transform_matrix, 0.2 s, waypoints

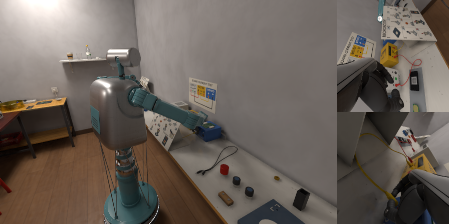R 548 -218 36, 16 -3 -99, 24 97 0, 1, tips 18 35 106, 19 56 108, 7 45 63. L 459 401 253, 32 10 -94, -29 96 0, 9, tips 18 -30 106, 18 -64 108, 6 -44 74. Base. Camera -366 -1021 698, 58 73 -36, 78 -63 -4
right matrix: -0.958 0.238 0.159 0.548 0.235 0.971 -0.035 -0.218 -0.163 0.004 -0.987 0.036; gripper: 0.001; thumb: 0.018 0.035 0.106; index: 0.019 0.056 0.108; middle: 0.007 0.045 0.063
left matrix: -0.899 -0.294 0.324 0.459 -0.277 0.956 0.098 0.401 -0.338 -0.002 -0.941 0.253; gripper: 0.009; thumb: 0.018 -0.030 0.106; index: 0.018 -0.064 0.108; middle: 0.006 -0.044 0.074
base: 0.000 0.000 0.000

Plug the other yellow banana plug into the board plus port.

right matrix: -0.958 0.237 0.160 0.549 0.234 0.972 -0.035 -0.218 -0.164 0.004 -0.987 0.038; gripper: 0.000; thumb: 0.018 0.038 0.104; index: 0.019 0.052 0.106; middle: 0.007 0.044 0.063
left matrix: -0.899 -0.294 0.324 0.459 -0.277 0.956 0.097 0.401 -0.338 -0.002 -0.941 0.253; index: 0.018 -0.063 0.108; middle: 0.007 -0.044 0.074
